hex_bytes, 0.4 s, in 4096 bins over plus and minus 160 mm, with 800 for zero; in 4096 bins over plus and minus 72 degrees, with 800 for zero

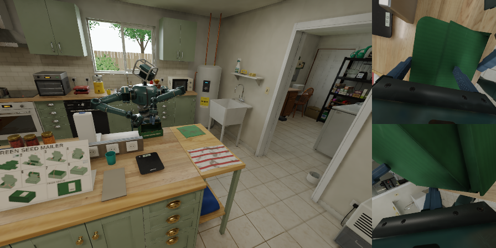R -354 702 1442, 79 59 18, -58 81 -13, 0. L -282 617 1332, -6 93 -36, -40 30 86, 101. Base. Camera 770, 3 42 91, 100 -6 0

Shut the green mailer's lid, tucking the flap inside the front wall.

800800800800800800FFF7AC7F09AA5B47FC790200800800800
